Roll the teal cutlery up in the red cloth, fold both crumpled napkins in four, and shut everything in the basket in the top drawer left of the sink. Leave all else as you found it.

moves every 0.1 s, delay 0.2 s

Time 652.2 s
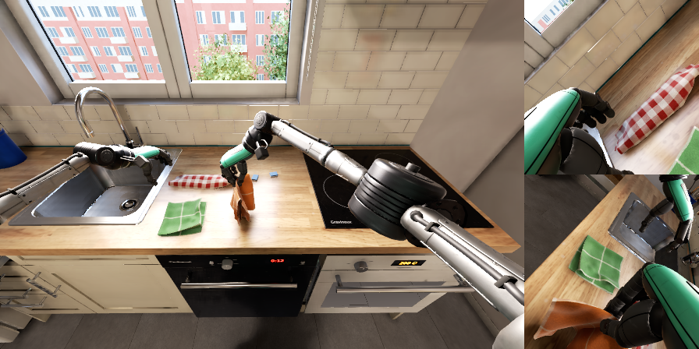C540 R478608365500600500400500499000t512536625i517550625m504551626r488547621l472549610e548555299 L413607380506597523477524406072t515497625i521410625m504409626r487409622l472407608e386563264 E500539

hold
hold
hold
hold
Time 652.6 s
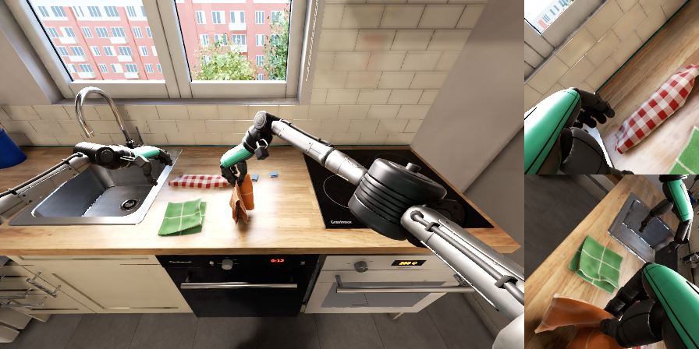C540 R478608365500600500400500499000t512536625i517550625m504551626r488547621l472549610e548555299 L413607380506597523477524406072t515497625i521410625m504409626r487409622l472407608e386563264 E500539

hold
hold
hold
hold
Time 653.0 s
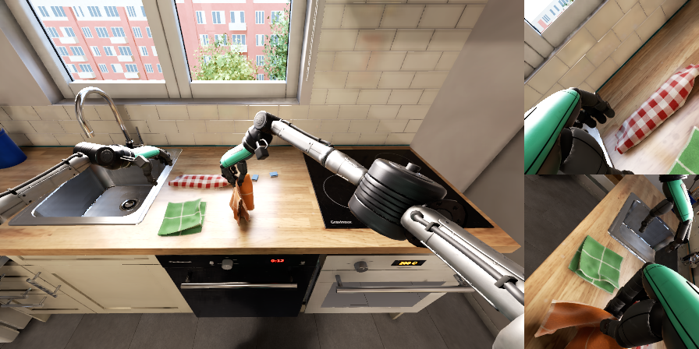C540 R478608365500600500400500499000t512536625i517550625m504551626r488547621l472549610e548555299 L413607380506597523477524406072t515497625i521410625m504409626r487409622l472407608e386563264 E500539

hold
hold
hold
hold
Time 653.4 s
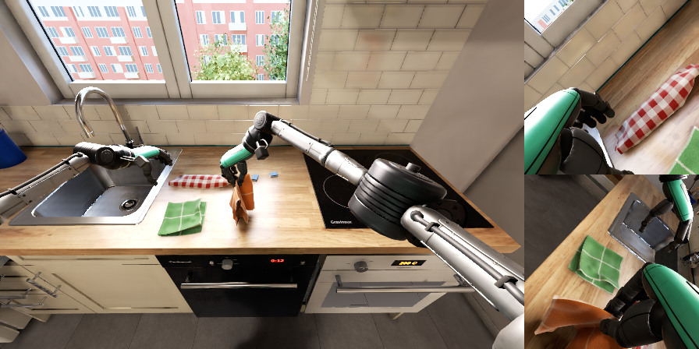C540 R478608365500600500400500499000t512536625i517550625m504551626r488547621l472549610e548555299 L413607380506597523477524406072t515497625i521410625m504409626r487409622l472407608e386563264 E500539

hold
hold
hold
hold
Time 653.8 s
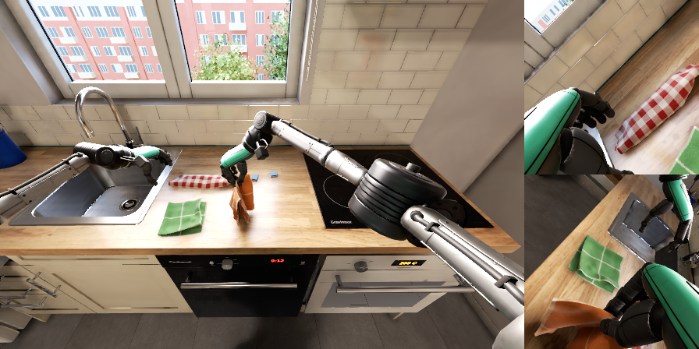C540 R478608365500600500400500499000t512536625i517550625m504551626r488547621l472549610e548555299 L413607380506597523477524406072t515497625i521410625m504409626r487409622l472407608e386563264 E500539

hold
R502501500500500502500
R504502501500501504500
R508505503500502508500
R512507505500503511500
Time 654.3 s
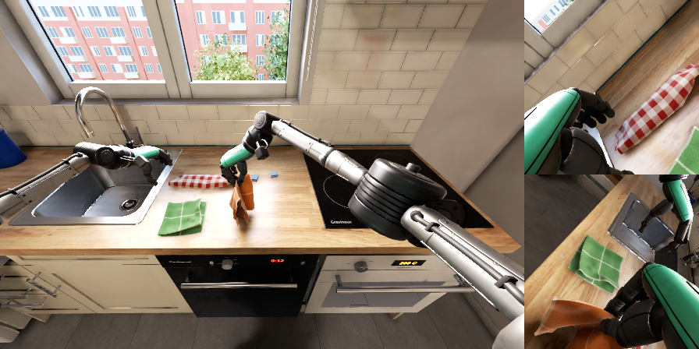C540 R478608365500600500400500499000t512536625i517550625m504551626r488547621l472549610e549556299 L413607380506597523477524406072t515497625i521410625m504409626r487409622l472407608e386563264 E500539

R515509505501504513500
R516510504501504514500
R518512502501504514500
R520512501501504513500e525519490
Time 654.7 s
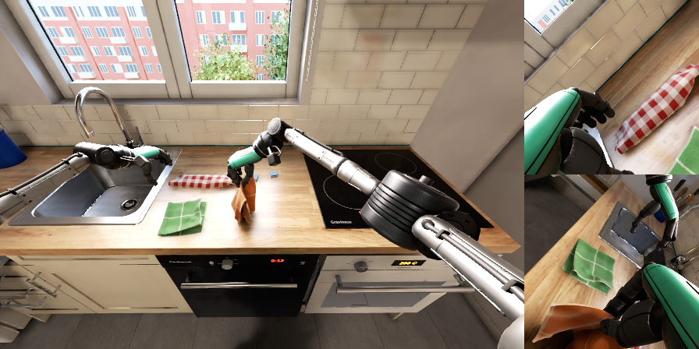C540 R482610366486599501401486503000t512536625i517550625m504551626r488547621l472549610e556561298 L413607380506597523477524406072t515497625i521410625m504409626r487409622l472407608e386563264 E500539

R522513500501504512500e524517489
R523514499501504511500e522518488
R523515497500503510500
R523515497500503509500
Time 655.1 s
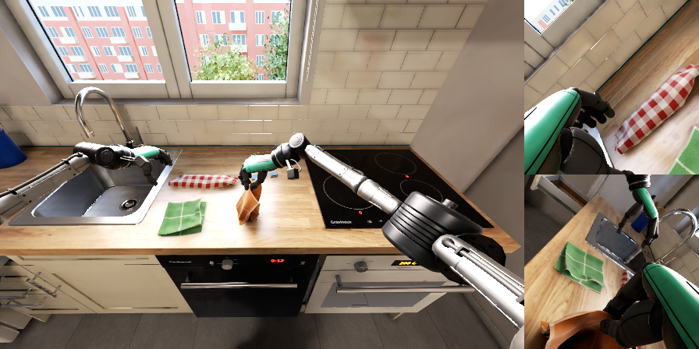C540 R489615367468595504406468508000t512536625i517550625m504551626r488547621l472549610e566569294 L413607380506597523477524406072t515497625i521410625m504409626r487409622l472407608e386563264 E500539

R523513497501502508500
R524513496501502506500
R523513496501501505500
R523513496500501504500
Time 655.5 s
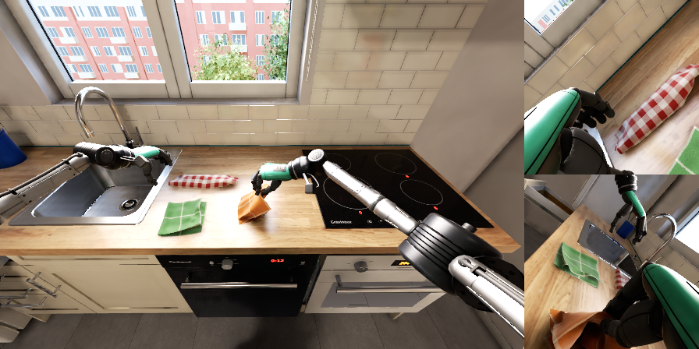C540 R498621366457590506411456512000t512536625i517550625m504551626r488547621l472549610e573576289 L413607380506597523477524406072t515497625i521410625m504409626r487409622l472407608e386563264 E500539

R523513496500501504500
R523513496500502504500
R523513496500501503500
R523513496500501502500
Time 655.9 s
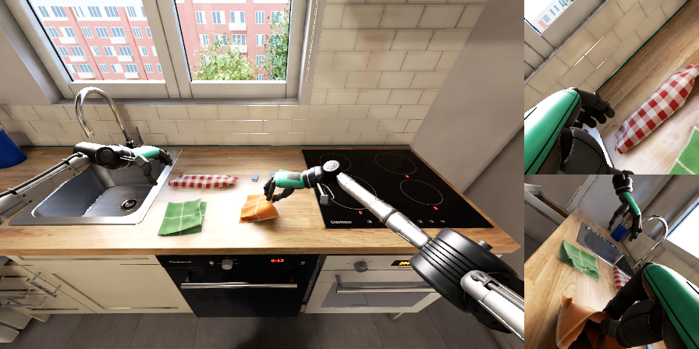C540 R508626365451587508414451513000t512536625i517550625m504551626r488547621l472549610e577580284 L413607380506597523477524406072t515497625i521410625m504409626r487409622l472407608e386563264 E500539

R523512496501501502500
R523512495
R524511495500500502500
R523511495
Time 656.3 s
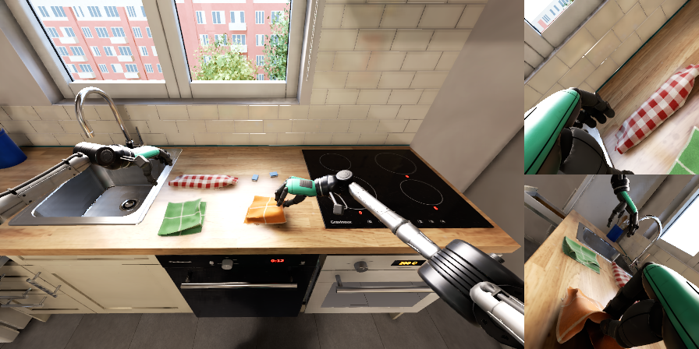C540 R517631363448585509416447514000t512536625i517550625m504551626r488547621l472549610e580583281 L413607380506597523477524406072t515497625i521410625m504409626r487409622l472407608e386563264 E500539

R523510496500501502500e507499497
R523510496
R524509496
R521508496500500501500
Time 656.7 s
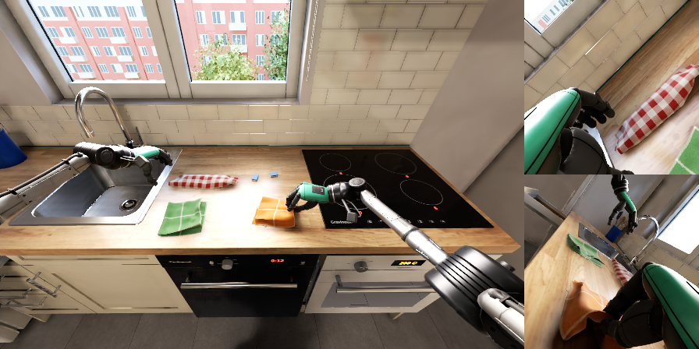C540 R526636362446583510418445515000t512536625i517550625m504551626r488547621l472549610e583584279 L413607380506597523477524406072t515497625i521410625m504409626r487409622l472407608e386563264 E500539

R516506496
R510504497
hold
R502500500
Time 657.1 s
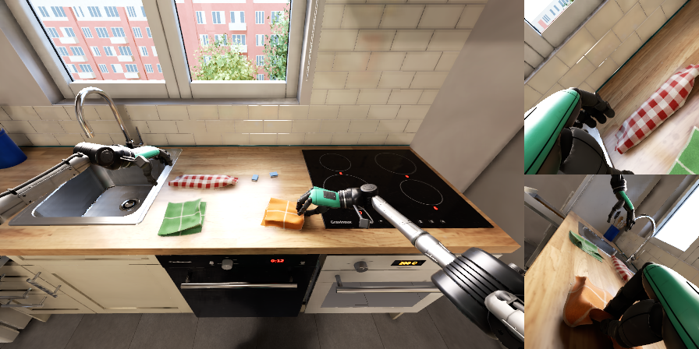C540 R535639360445583510419444515000t512536625i517550625m504551626r488547621l472549610e584584278 L413607380506597523477524406072t515497625i521410625m504409626r487409622l472407608e386563264 E500539

hold
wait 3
Rt504518493i503493497m500499498r499506501l499505500
Rt503502498i503506500m500510500r499513501l498515501
Rt502490500i502517501m500517501r500517501l500521500
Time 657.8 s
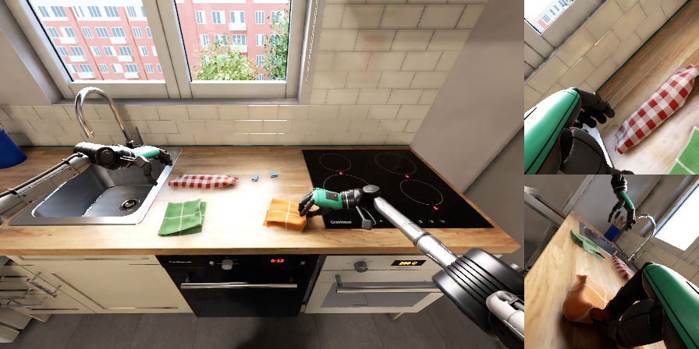C540 R536640360445583510419444515000t512536625i517550625m504551626r488547621l472549610e585584278 L413607380506597523477524406072t515497625i521410625m504409626r487409622l472407608e386563264 E500539

Rt502487500i502518500m501515500r500516500
Ri501516500m501510500l501508499
Rt500495500i501506499r500506499l501503499
Rt500499500m500501500
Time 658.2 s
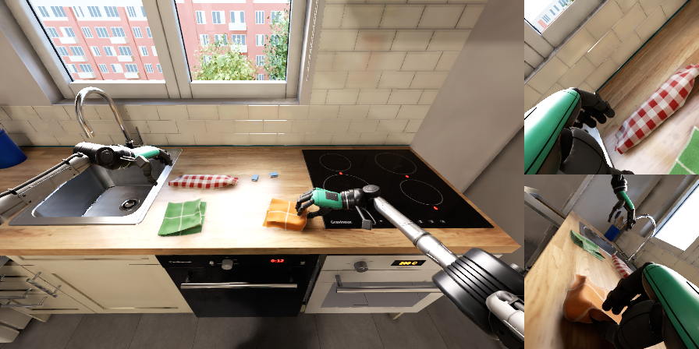C540 R536639360445583510419444515020t515529624i520563626m504566626r487564622l472568610e585584278 L413607380506597523477524406072t515497625i521410625m504409626r487409622l472407608e386563264 E500539

Ri500499500
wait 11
R501499499
R503499498
R506498497500501499500
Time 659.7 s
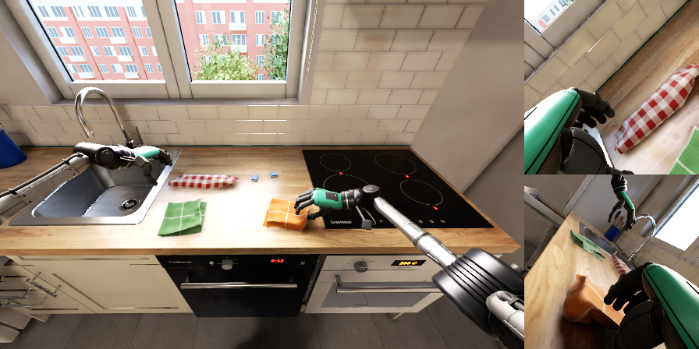C540 R536640360445583510419444515029t515524624i521569625m504569625r487570621l473571609e585584278 L413607380506597523477524406072t515497625i521410625m504409626r487409622l472407608e386563264 E500539

R508496497500502498500
R509494496500503497500
R510493495499503497500
R510491494499504497500
